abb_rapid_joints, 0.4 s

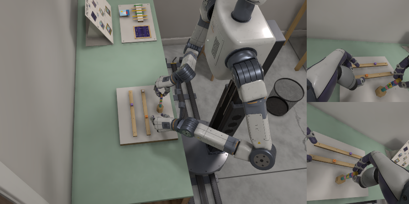R joints 7 7 -63 120 -29 -110 73, 339 -3 187, 0 0 -100, 93 -37 0, 7, tips 13 34 124, 24 56 125, 7 56 125, -10 43 56, -22 42 51. L joints -20 45 -21 124 33 -27 58, 381 133 192, 7 -74 -67, -100 -10 0, 20, tips 15 -22 124, 15 -71 126, 6 -43 74, -10 -41 66, -21 -39 59. Torso joints 894. Base. Camera 541 828 1388, -10 -55 -83, -99 14 3
T_ROB_R: MoveAbsJ [7.2,7.5,-63.3,119.8,-29.2,-110.2,73.4], vmax, fine, tool0;
T_ROB_R: g_MoveTo 6.8;
T_ROB_R: Set_thumb [13.4,34.5,124.5];
T_ROB_R: Set_index [23.9,56.5,125.0];
T_ROB_R: Set_middle [6.5,56.0,125.4];
T_ROB_R: Set_ring [-10.0,42.9,55.7];
T_ROB_R: Set_little [-21.7,41.7,50.9];
T_ROB_L: MoveAbsJ [-19.9,45.0,-20.9,124.0,33.2,-27.3,57.8], vmax, fine, tool0;
T_ROB_L: g_MoveTo 19.9;
T_ROB_L: Set_thumb [15.2,-22.2,124.0];
T_ROB_L: Set_index [15.0,-71.2,125.5];
T_ROB_L: Set_middle [5.8,-43.0,73.8];
T_ROB_L: Set_ring [-10.1,-40.7,66.2];
T_ROB_L: Set_little [-21.0,-39.4,59.4];
Set_torso [894.1];
Set_base [0.0,0.0,0.0];

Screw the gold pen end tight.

T_ROB_R: MoveAbsJ [7.4,9.2,-59.8,128.5,-26.5,-111.9,70.9], vmax, fine, tool0;
T_ROB_R: g_MoveTo 37.9;
T_ROB_R: Set_thumb [14.4,20.6,124.4];
T_ROB_R: Set_index [24.4,72.9,125.1];
T_ROB_R: Set_middle [6.7,73.3,124.8];
T_ROB_R: Set_ring [-9.9,41.3,61.4];
T_ROB_R: Set_little [-21.3,40.1,55.4];
T_ROB_L: MoveAbsJ [-19.9,44.8,-21.0,124.0,33.0,-27.5,57.8], vmax, fine, tool0;
T_ROB_L: g_MoveTo 20.0;
T_ROB_L: Set_thumb [15.1,-22.3,124.0];
T_ROB_L: Set_index [14.8,-70.7,125.5];
T_ROB_L: Set_middle [5.7,-43.2,74.1];
T_ROB_L: Set_ring [-10.1,-40.7,65.8];
T_ROB_L: Set_little [-20.6,-39.5,59.4];
